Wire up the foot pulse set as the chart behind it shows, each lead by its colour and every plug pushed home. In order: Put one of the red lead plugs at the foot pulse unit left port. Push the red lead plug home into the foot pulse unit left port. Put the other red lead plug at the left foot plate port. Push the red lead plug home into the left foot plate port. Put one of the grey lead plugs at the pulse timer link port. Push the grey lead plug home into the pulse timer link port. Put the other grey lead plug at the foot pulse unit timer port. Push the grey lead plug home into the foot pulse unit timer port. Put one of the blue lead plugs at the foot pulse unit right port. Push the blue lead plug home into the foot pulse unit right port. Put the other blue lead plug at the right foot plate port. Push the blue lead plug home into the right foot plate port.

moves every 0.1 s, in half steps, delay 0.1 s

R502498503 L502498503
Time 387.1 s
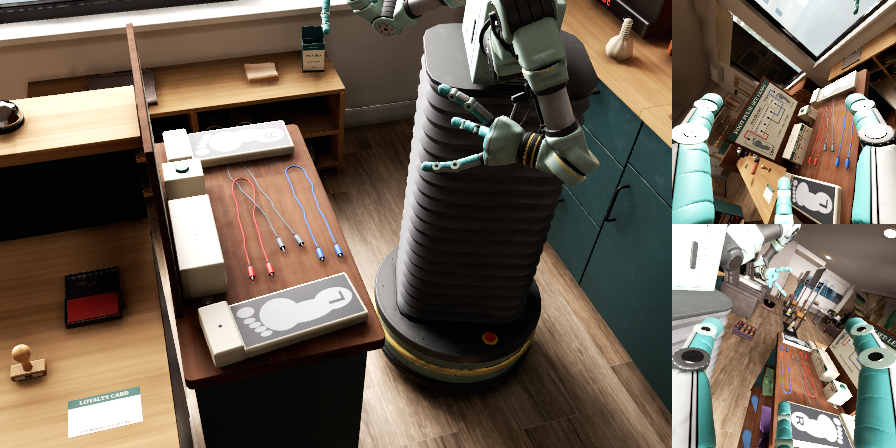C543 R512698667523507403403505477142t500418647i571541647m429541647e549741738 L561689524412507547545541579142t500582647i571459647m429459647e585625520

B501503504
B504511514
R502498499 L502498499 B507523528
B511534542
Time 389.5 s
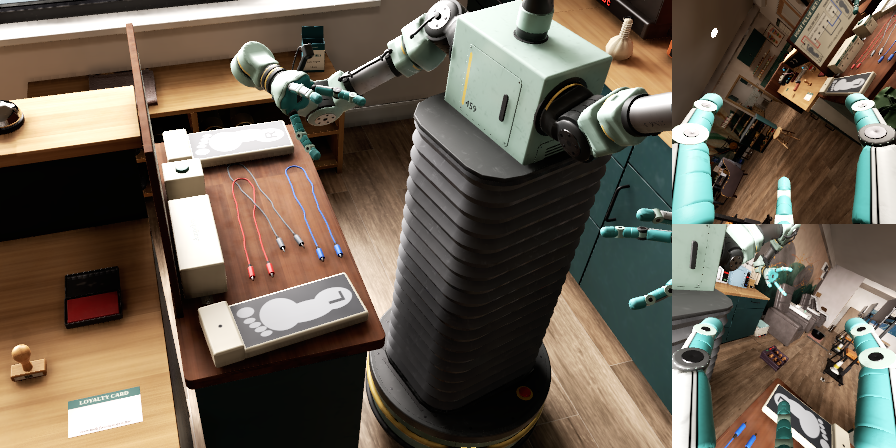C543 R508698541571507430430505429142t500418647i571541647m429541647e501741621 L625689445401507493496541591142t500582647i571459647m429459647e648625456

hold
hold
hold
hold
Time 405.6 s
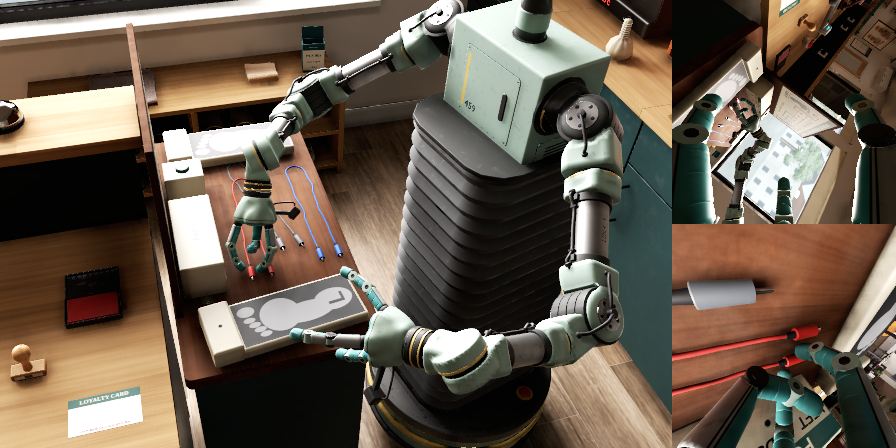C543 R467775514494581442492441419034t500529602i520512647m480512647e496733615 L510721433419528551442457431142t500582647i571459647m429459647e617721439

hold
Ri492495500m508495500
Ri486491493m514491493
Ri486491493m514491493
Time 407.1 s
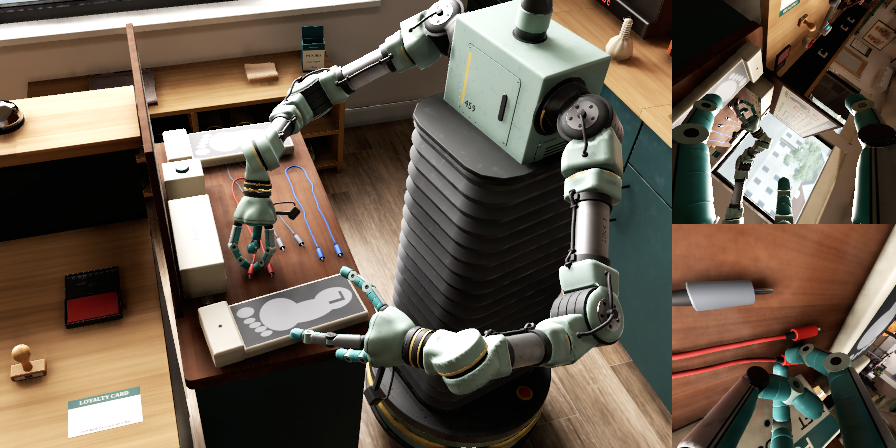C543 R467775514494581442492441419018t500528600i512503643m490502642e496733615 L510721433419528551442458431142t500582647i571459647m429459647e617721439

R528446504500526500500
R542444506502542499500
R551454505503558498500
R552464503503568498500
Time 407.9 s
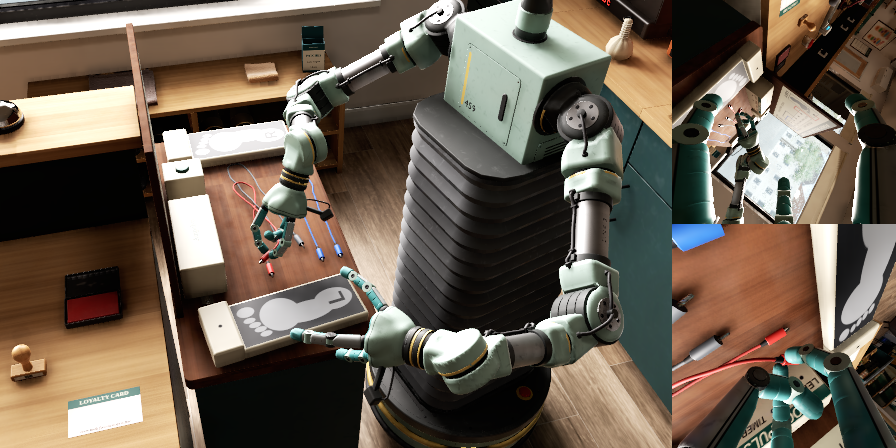C543 R478765515467583454451444433018t500528600i512503643m490501642e496733611 L511721433419528551442458431142t500582647i571459647m429459647e617721439

R496500481502576499500
R480504477502576499500
R465506473502572499500
R453506473502562499500
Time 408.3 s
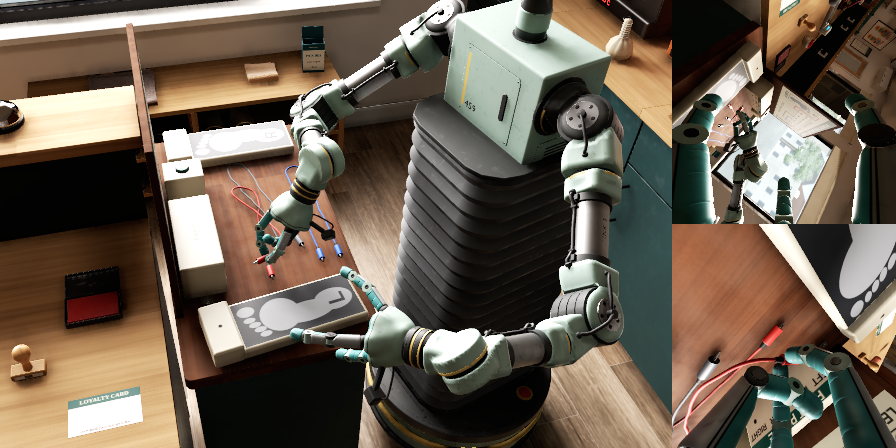C543 R476766512453583471428445457018t500528600i512503643m490501642e499735599 L510721433419528551442458431142t500582647i571459647m429459647e616721439

R446504475500546500500
R448502481500528500500
R463500487
hold
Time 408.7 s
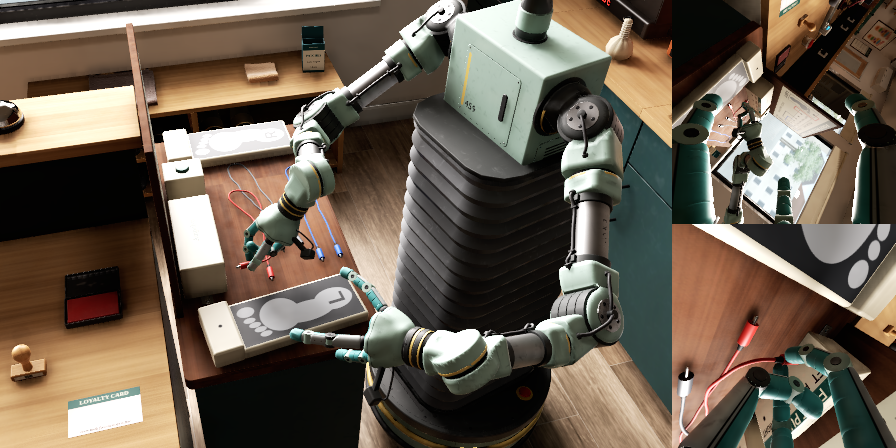C543 R468767508448584484420446476017t500528600i512503643m490501642e501733587 L510721433419528551442458431142t500582647i571459647m429459647e616721439

R493498500
hold
hold
hold
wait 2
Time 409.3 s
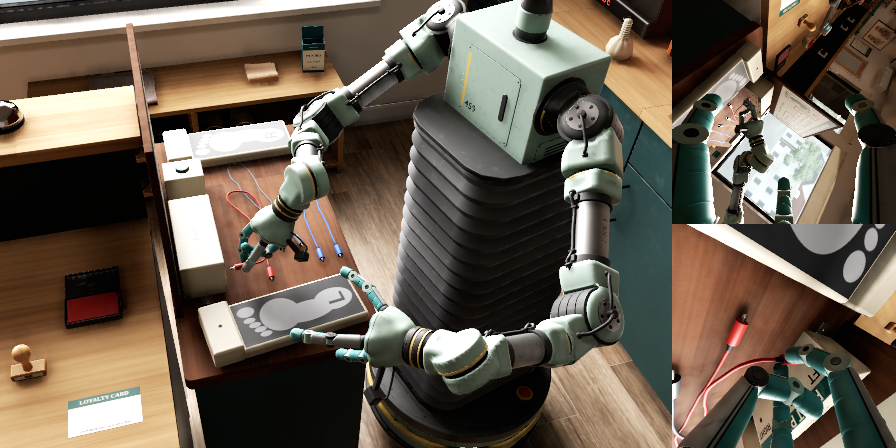C543 R466767507448584485420445476017t500528600i512503643m490501642e501732585 L510721433419528551442458431142t500582647i571459647m429459647e617721439

R501496502500500503500
R497494500498498504500
R494494499
R492496499500498503500
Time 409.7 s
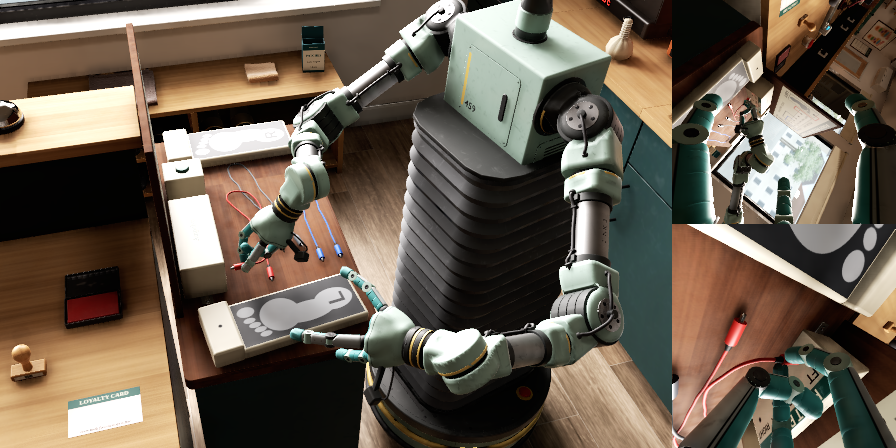C543 R466767507447583484420444476018t500528600i512503643m490501642e501732585 L510721433419528551442458431142t500582647i571459647m429459647e617721439

R489496498
R489496498
R486496498
R486496498
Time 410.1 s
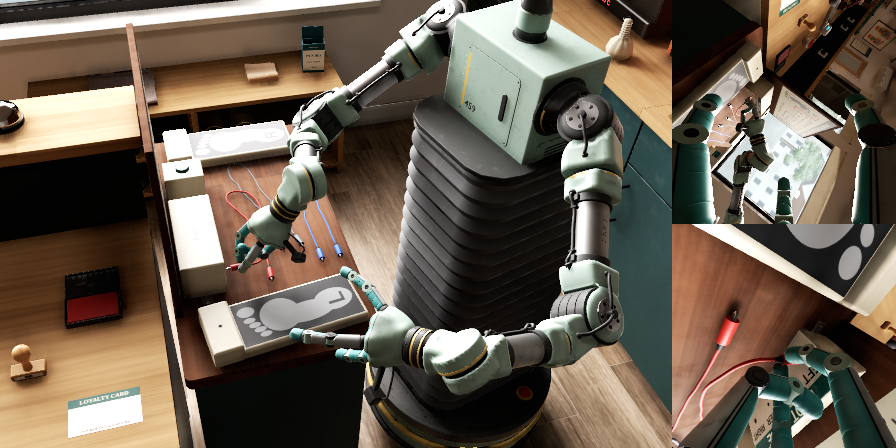C543 R464767506446583484421444476018t500528600i512503643m490501642e501732585 L510721433419528551442458431142t500582647i571459647m429459647e617721439

R485496496
R483496498
R483496498
R484496499498500501500
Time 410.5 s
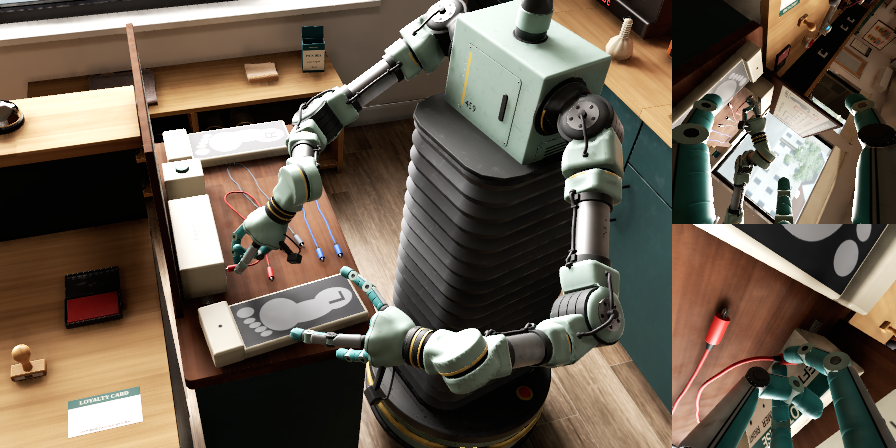C543 R462767505446583484421444476017t500528600i512501642m490499641e501731584 L511721433419528551442457431142t500582647i571459647m429459647e617721439

R487496500
hold
R498498504
R506498508
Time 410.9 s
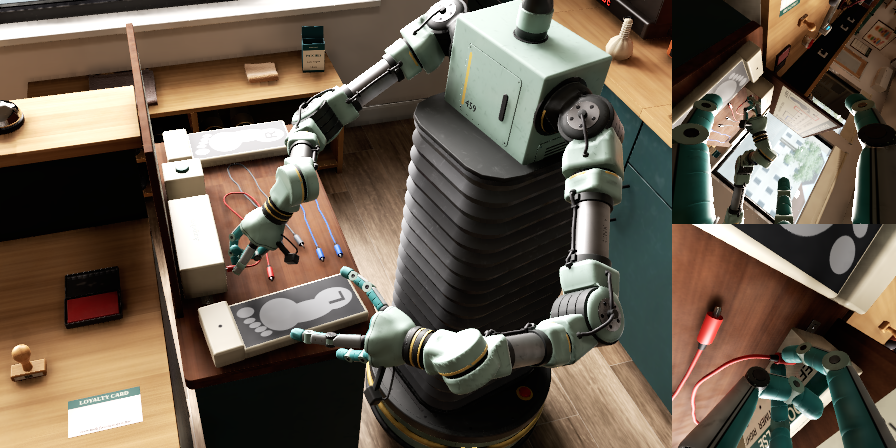C543 R461767505446583483421444476017t500528600i512499641m490498641e500730584 L511721433419528551442458431142t500582647i571459647m429459647e616721439

hold
hold
R504496505
hold
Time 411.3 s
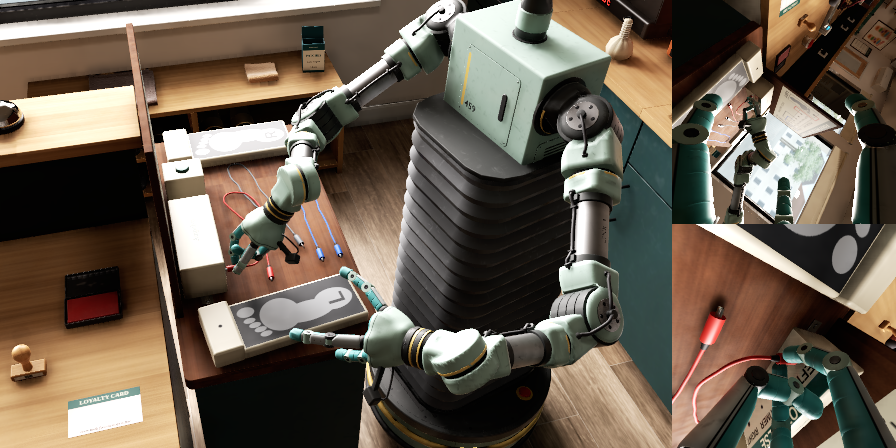C543 R461767505446582483421443476017t500528600i512501642m490500642e500731584 L510721433419528551441458431142t500582647i571459647m429459647e616721439

hold
hold
Rt500500499i503503499m495504500
Ri507504499m493504499
R502496503
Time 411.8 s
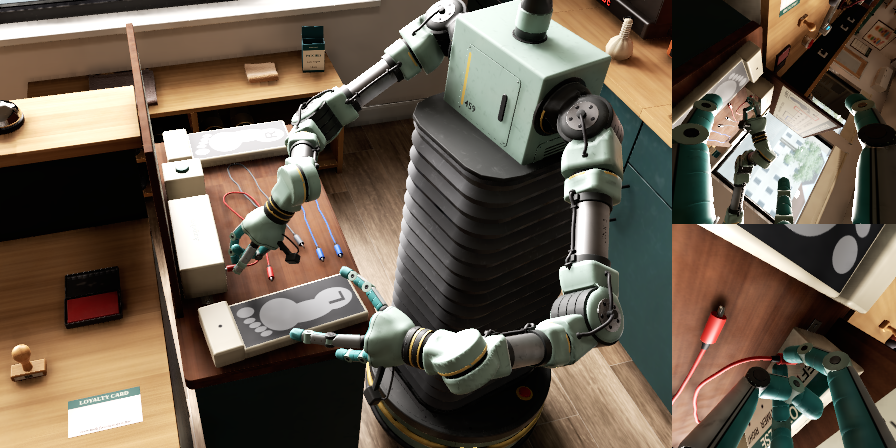C543 R461767505446582483421443476018t500528600i512501642m489501642e500731585 L510721433419528551442458431142t500582647i571459647m429459647e617721439

Rt500500501i507504499m492504500
Ri505505503m494506504
Rt500500502i501505504m498505504
Ri497503503m501503503
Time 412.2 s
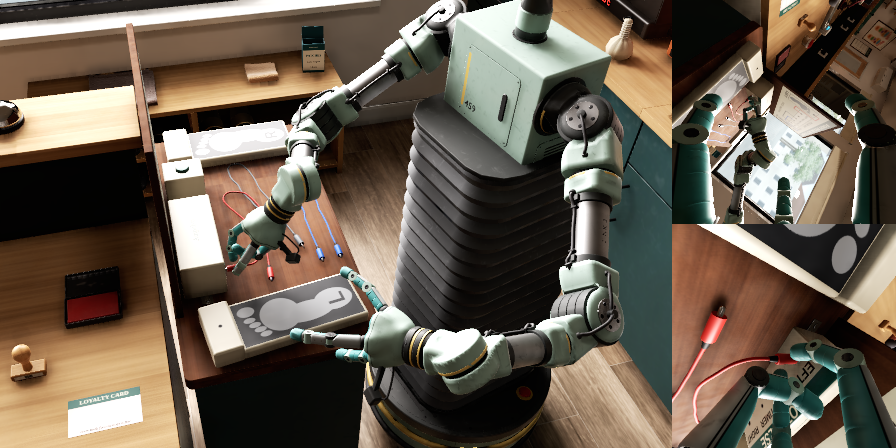C543 R461767505446582483421443476030t500528600i520506641m481506642e501731585 L510721433419528551442458431142t500582647i571459647m429459647e617721439

Rt500501502i498502503m502502502
hold
hold
hold
R513500508
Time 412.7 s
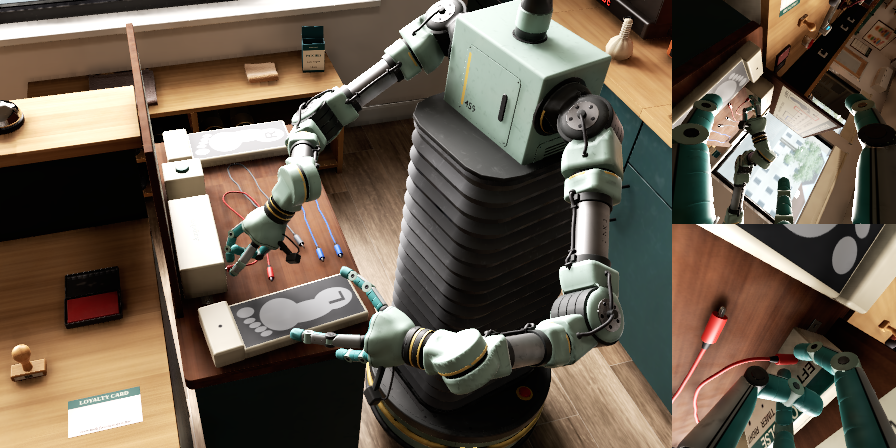C543 R461767505446582483421443476032t500529602i519511646m481511646e501731585 L510721433419528551442458431142t500582647i571459647m429459647e617721439

R524504512i499500500
R531506515
R530506513
hold
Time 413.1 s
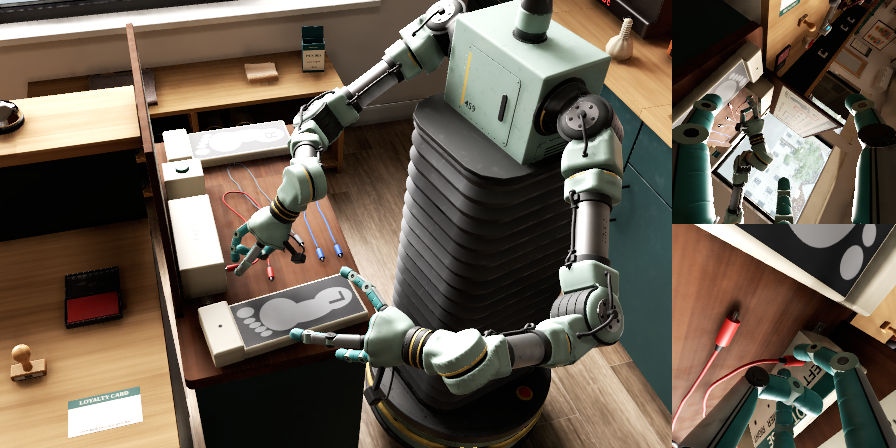C543 R464767507446582483421443476032t500529602i518511646m481511646e501732586 L510721433419528551442458431142t500582647i571459647m429459647e617721439

hold
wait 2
R502496503
hold
Ri493496501m507496501
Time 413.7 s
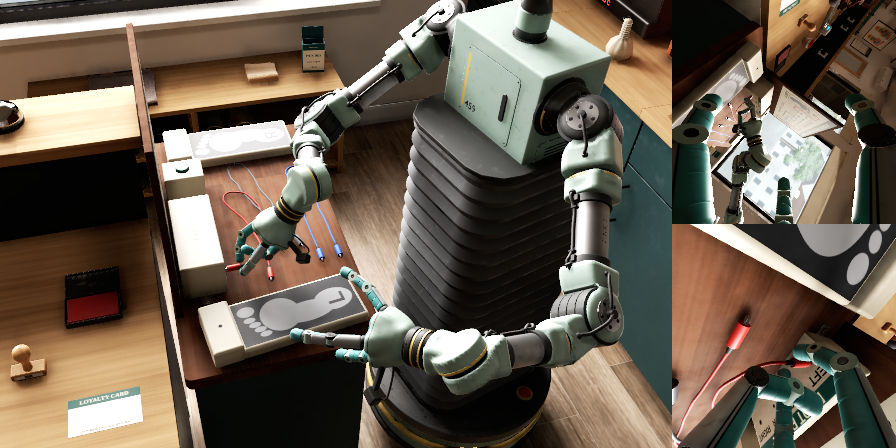C543 R466768507446582484421443476031t500529602i518510646m481511646e502734586 L510721433419528551442458431142t500582647i571459647m429459647e617721439

hold
Ri493496500m507496501
Ri495497499m506497499
hold
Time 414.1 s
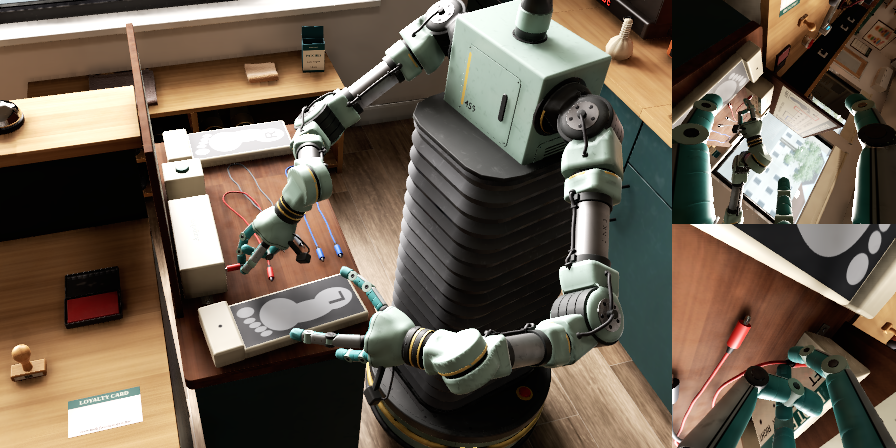C543 R466768507446582483421443476021t500529602i511507647m488507648e502734586 L510721433419528551442458431142t500582647i571459647m429459647e617721439

Rm504498499
Ri498499500m505497499
Ri497499499m506496498
Ri496498499m507496497
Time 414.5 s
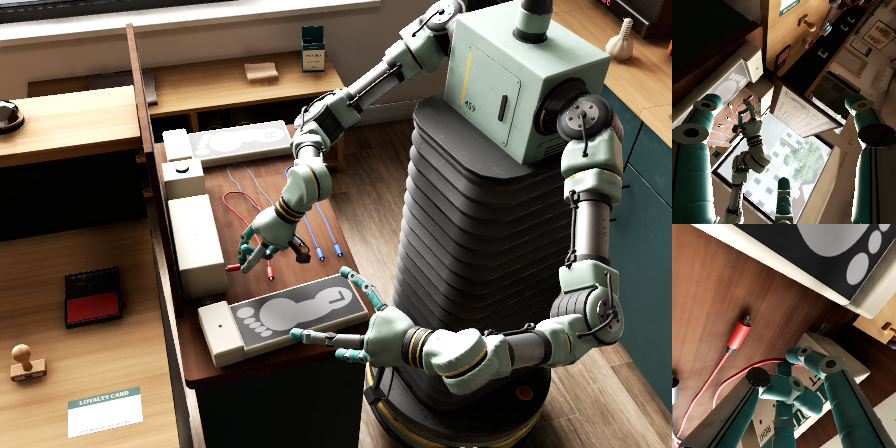C543 R466768507446582483421443476018t500529602i510505647m491505647e502734586 L510721433419528551442458431142t500582647i571459647m429459647e617721439

Ri494498498m507496496
Ri493498497
Ri492499496m506498495
Ri491499495m505499496
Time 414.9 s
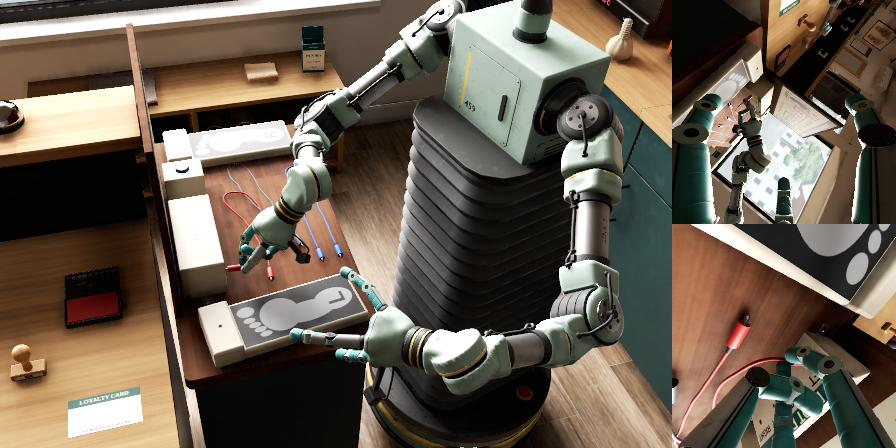C543 R466768507446582483421443476016t500529602i510504647m492504647e502734586 L510721433419528551442458431142t500582647i571459647m429459647e617721439

hold
hold
R503494500
R502492499
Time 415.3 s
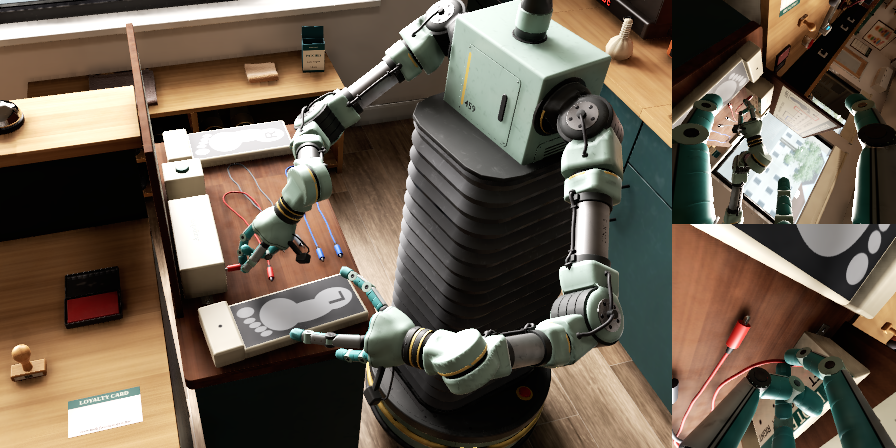C543 R466768507446582483421443476017t500529602i508505646m490505646e502734586 L510721433419528551442458431142t500582647i571459647m429459647e617721439

R498492497
R494492499
R490494500
R486496501
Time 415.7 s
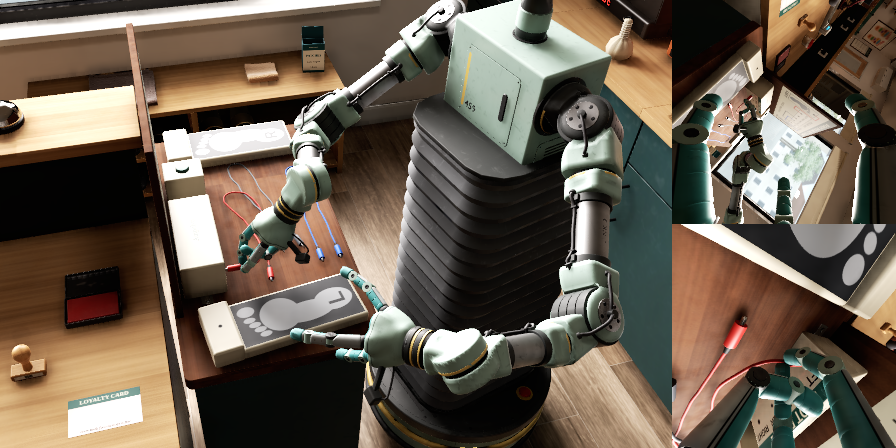C543 R466767506446582484421443476016t500529602i508504646m490503646e502733585 L511721433419528551442457431142t500582647i571459647m429459647e617721439

R486496501
R484496502
hold
Rt500499498i502508504m503508503
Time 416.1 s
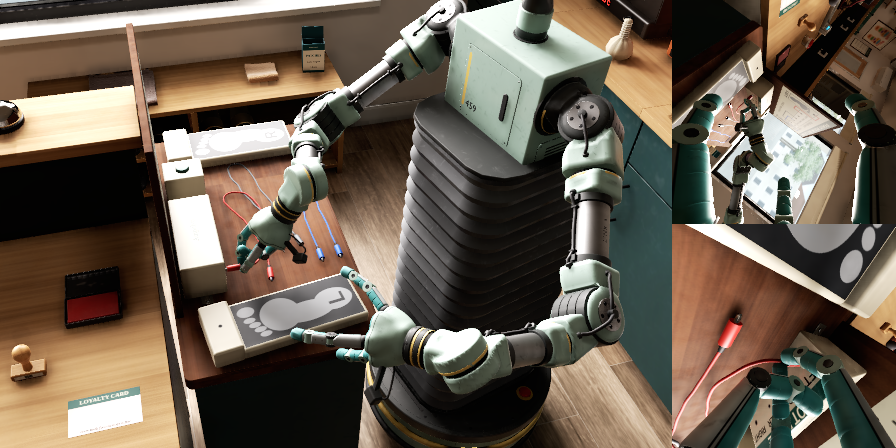C543 R465767506446583483421444476015t500529602i507500644m490500645e501732585 L511721433419528551442457431142t500582647i571459647m429459647e616721439

Ri502513505m506511503
R492496503i503516505m507511502
Ri503517505m505512502
Ri503517503m503513501
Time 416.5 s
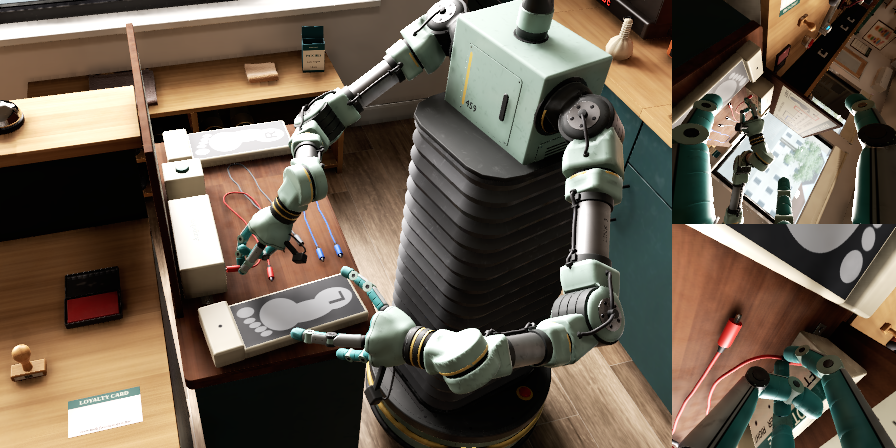C543 R465767506446583483421444476015t500528600i511503648m492502647e501732585 L511720433419528551442457431142t500582647i571459647m429459647e616721439

Rt500500501i500515502m501514501
hold
hold
R485496504
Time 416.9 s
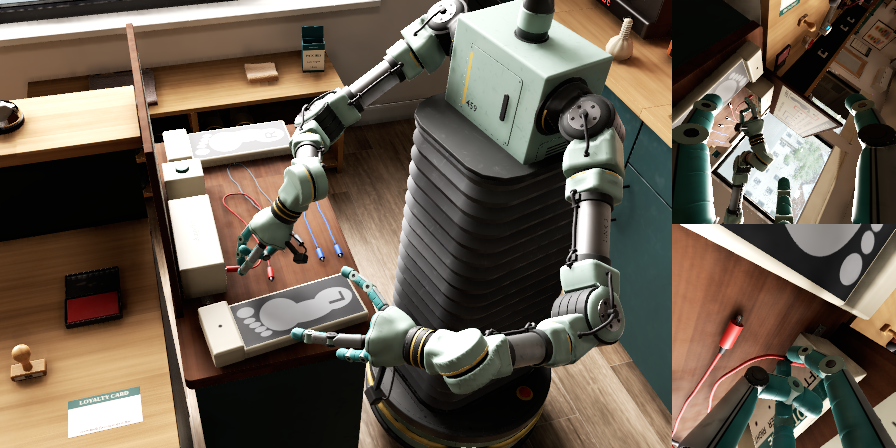C543 R465767506447583483421444475017t500528601i512506648m493504646e501732585 L511721433419528551442457431142t500582647i571459647m429459647e616721439

R482496503
R481494504
R479494506
hold
R480492507
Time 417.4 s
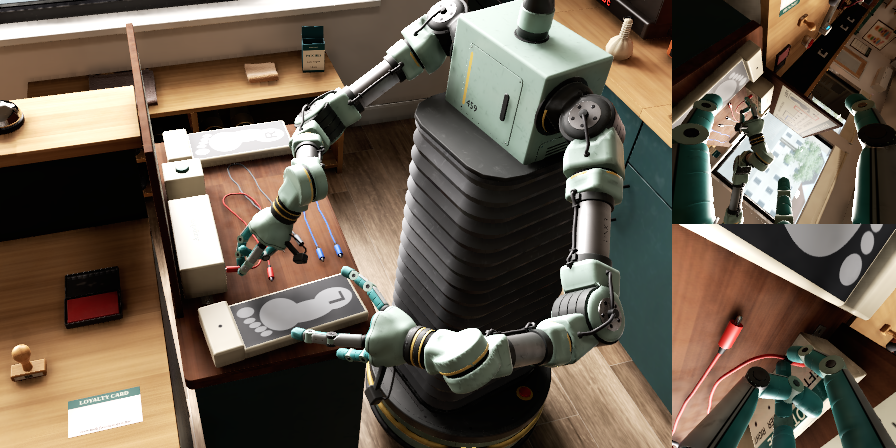C543 R465767506447583483421444475017t500528601i512506648m493503646e501732585 L511720433419528551442457431142t500582647i571459647m429459647e616721439

R479492508
hold
R480492507
R485494506
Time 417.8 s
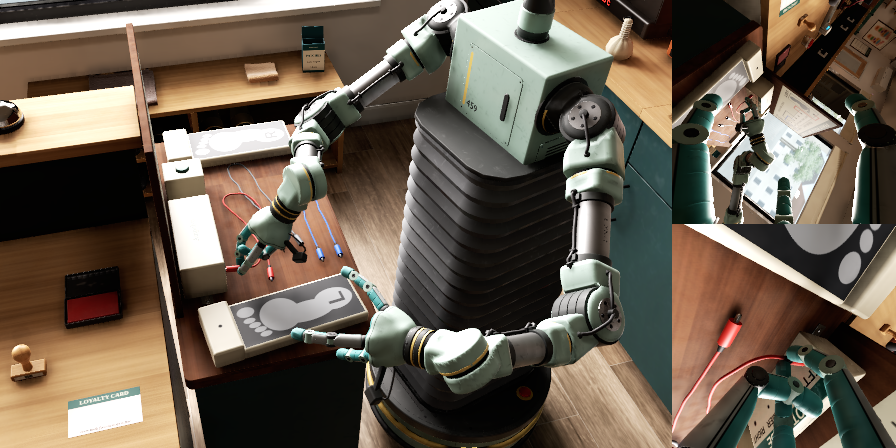C543 R464767506447583483421444475018t500528601i512506648m492505647e501732585 L511721433419528551442457431142t500582647i571459647m429459647e616721439

hold
hold
Rt500500498i508504501m493504500
Ri507504499
Ri507504499m493504499
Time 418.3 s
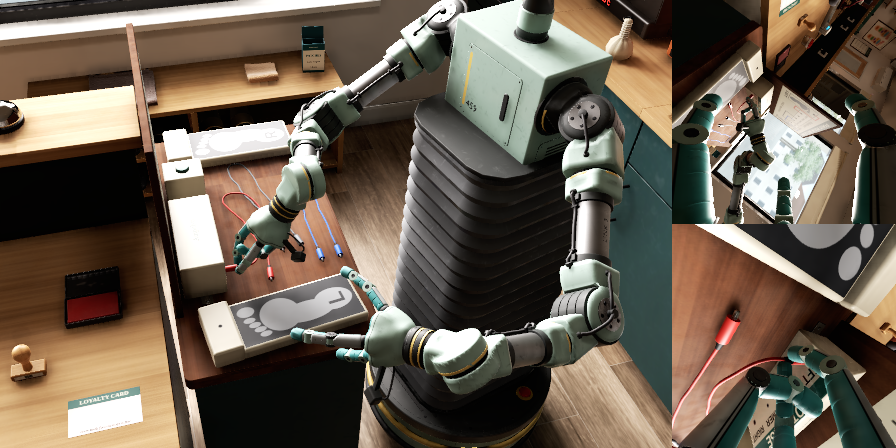C543 R464767506446583483421444475020t500528601i514508649m491505646e501732585 L511721433419528551442457431142t500582647i571459647m429459647e616721439

Ri505503499m493504499
Rt500500501i502501500m493504500
Rt500500502m495502501
Ri499499499
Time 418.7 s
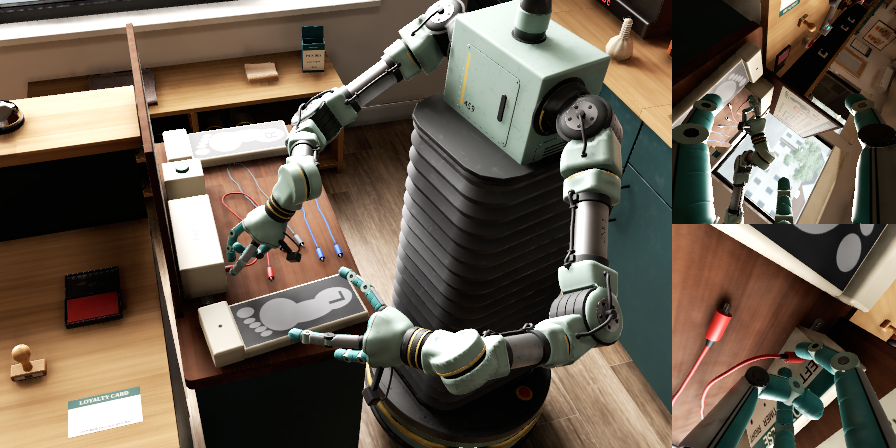C543 R462767506446582483421443476032t500528600i521512648m482511646e501731585 L510721433419528551441458431142t500582647i571459647m429459647e616721439

Rt500501502i499500499
hold
Rt500500501
hold
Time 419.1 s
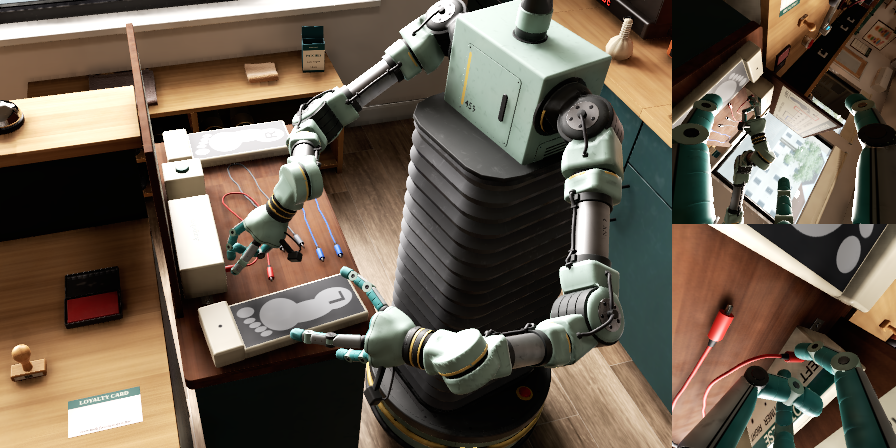C543 R462767507446582483421443476034t500529602i520511647m480512647e501732586 L510721433419528551442458431142t500582647i571459647m429459647e617721439

hold
hold
R509482506500496500500
R516466508500490500500
R522452513498474501500
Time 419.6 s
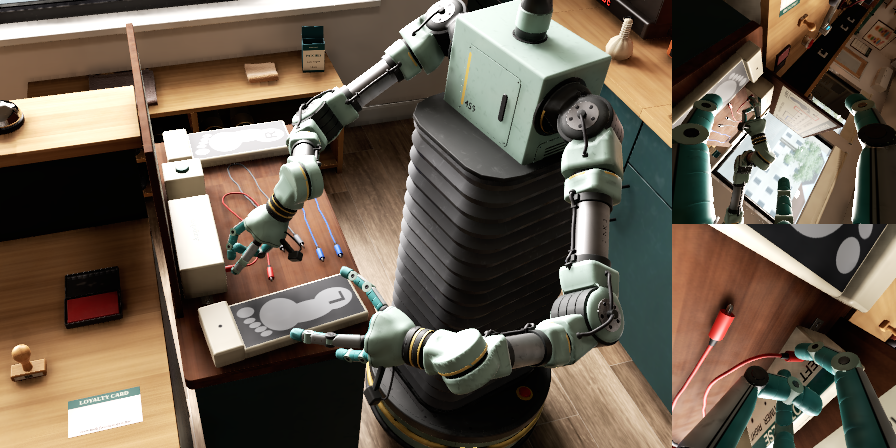C543 R463766507446582483421443475033t500528603i520511647m480512647e501732586 L510721433419528551442458431142t500582647i571459647m429459647e617721439

R526450515496460501500
R526454518496444501500
R526460518496436501500
R526468518497432502500e472484576
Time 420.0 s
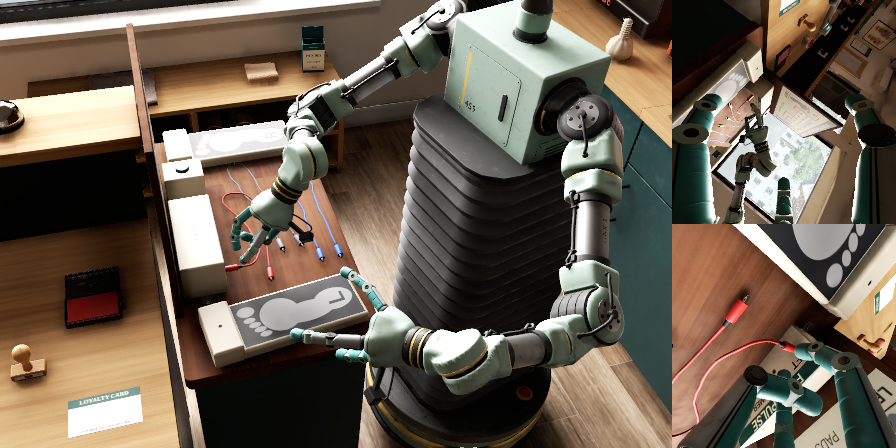C543 R467759508450582471429442460034t500528602i520511647m480512647e498730592 L510721433419528551442458431142t500582647i571459647m429459647e617721439

R525474516495430504500
R522480516495428504500
R519484516494428502500
R519488516494428502500
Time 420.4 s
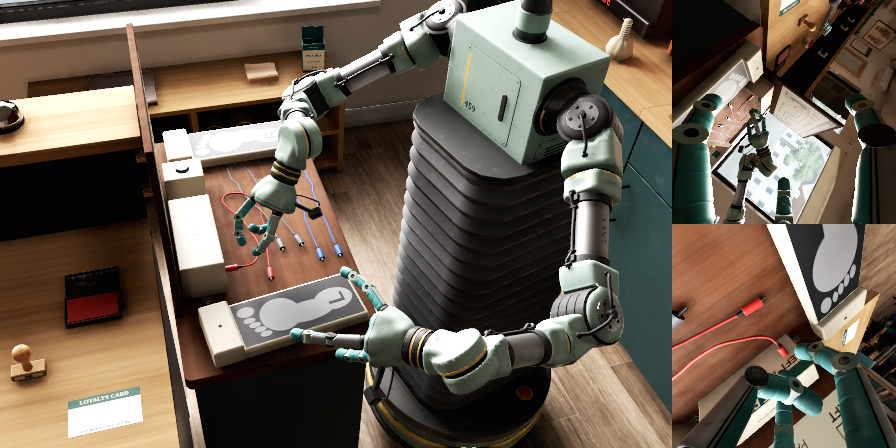C543 R470755510464580453449440438034t500528602i520512647m480512647e494728604 L510721433419528551441458431142t500582647i571459647m429459647e617721439

R516492515494428502500
R515496514494428502500
R514500512494428502500
R514504512494428502500
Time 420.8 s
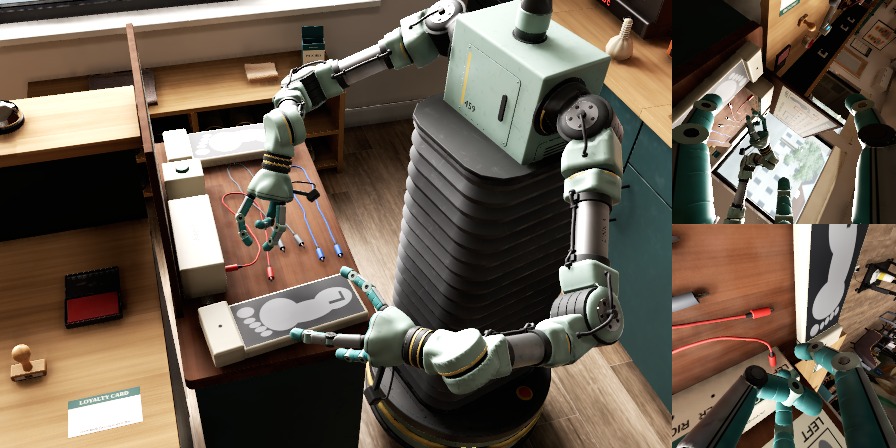C543 R474754511484579440477438425034t500528603i520512647m480512647e492727613 L510721433419528551442457431142t500582647i571459647m429459647e617721439

R514508512494428502500
R513512510494432502500
R510514510494440502500
R509518508495452504500
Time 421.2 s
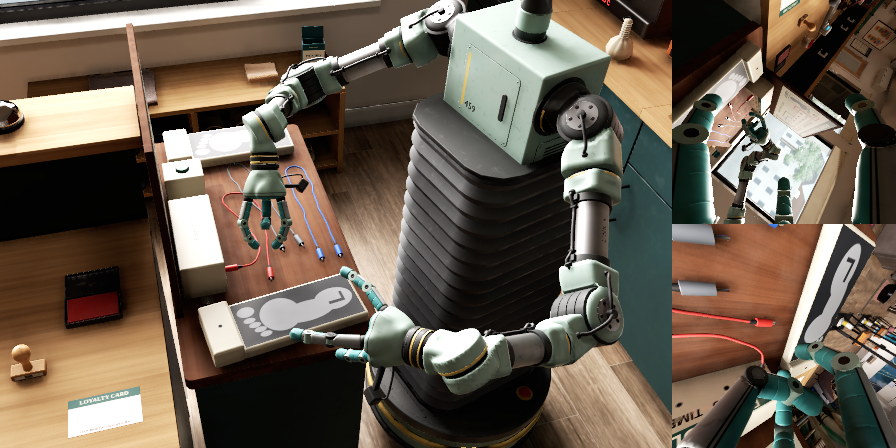C543 R476756512507577437506436423034t500528602i520512647m480512647e492726616 L510721433419528551442458431142t500582647i571459647m429459647e617721439

R508522507497466502500
R505518504
hold
hold
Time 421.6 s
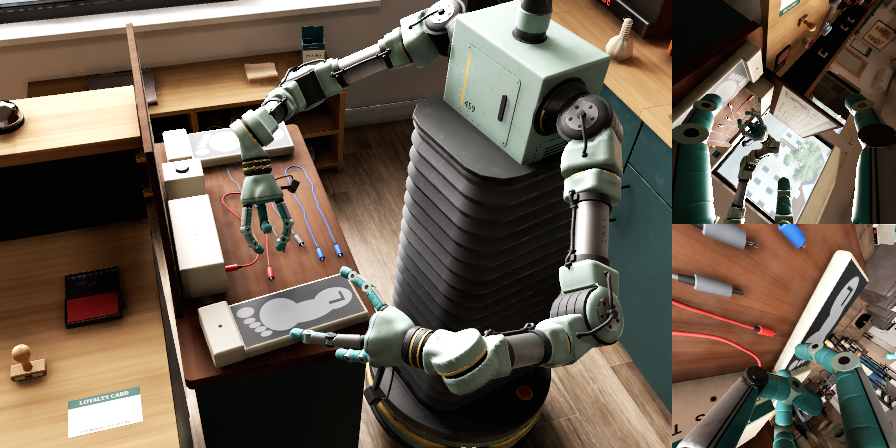C543 R477760513517576438520435427033t500528603i520512647m480512647e492727615 L510721433419528551442458431142t500582647i571459647m429459647e617721439

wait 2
R502498503504496502500
R501498502510490503500
R500498503518480507500
R498500501523474510500
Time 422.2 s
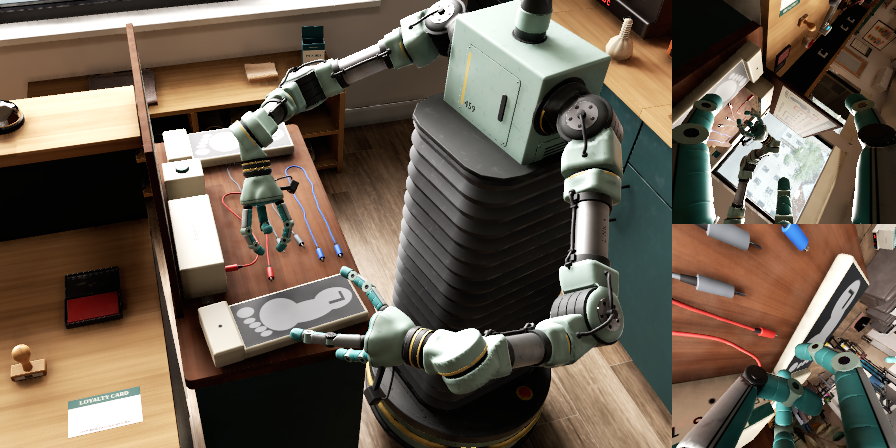C543 R477760513518577439523437426034t500528603i520512647m480512647e492727614 L510721433419528551442458431142t500582647i571459647m429459647e617721439

R498504501527468513500
R498512501530466513500
R498528501527470513500
R500544503522478509500
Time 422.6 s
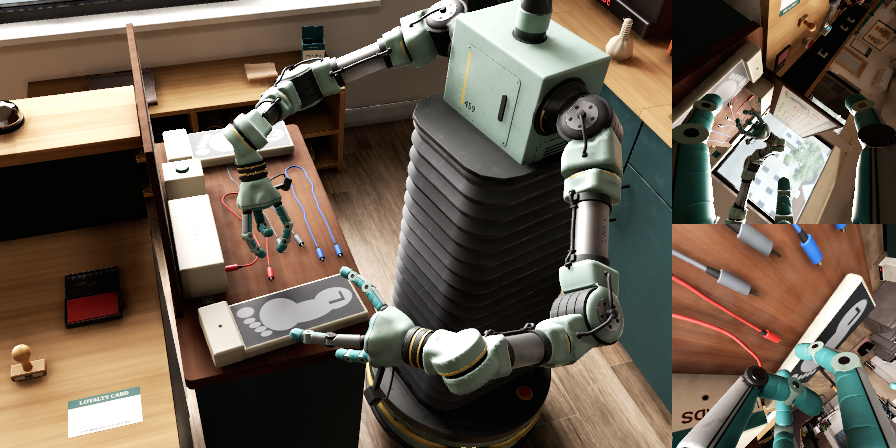C543 R477761513522586453537448423034t500528602i520512647m480512647e490721606 L510721433419528551442458431142t500582647i571459647m429459647e617721439

R498556504515486506500
R499560506
R501554504
R501542504
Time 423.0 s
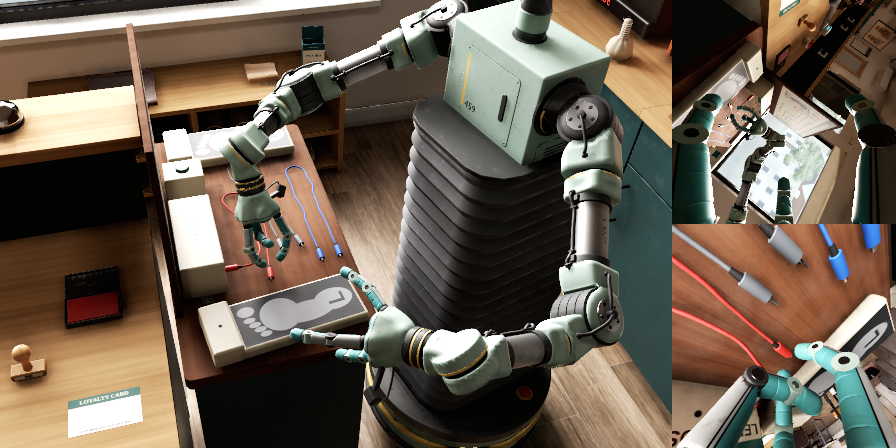C543 R477769514523591464547458423033t500528603i520512647m480512647e491721600 L510721433419528551442458431142t500582647i571459647m429459647e617721439

R501524504
hold
hold
hold
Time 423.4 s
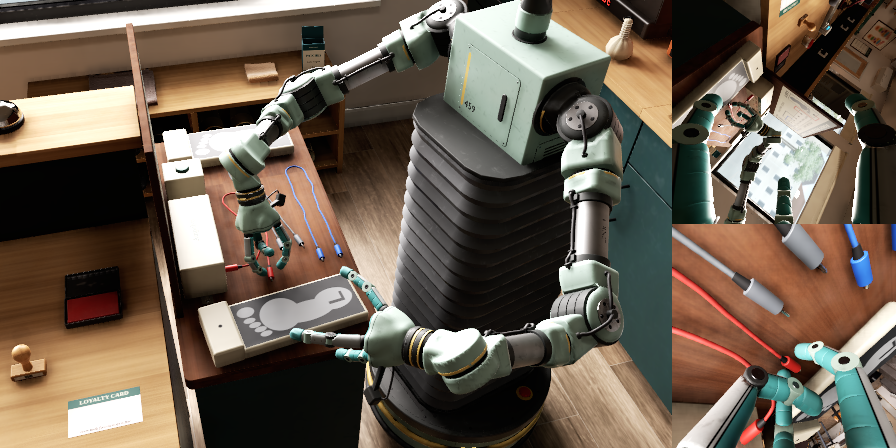C543 R477775514522591465548458423034t500528602i520512647m480512647e492724600 L510721433419528551442458431142t500582647i571459647m429459647e617721439

R501498502
hold
Ri492495500m508496500
Ri486492493m514492493
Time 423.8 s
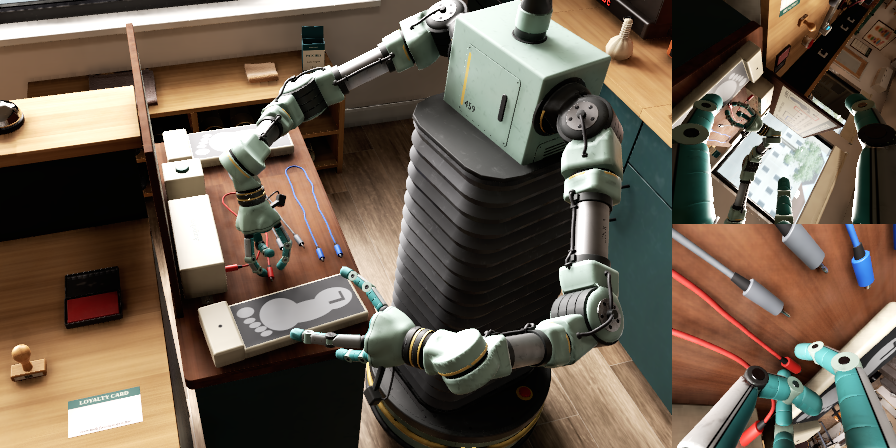C543 R477775514522591465548458423033t500528603i520512647m480512647e492724600 L510721433419528551442458431142t500582647i571459647m429459647e617721439

Ri486492493m514492493
Ri486492492m514492492
Ri486494491m514493491
Ri485496491m514495491
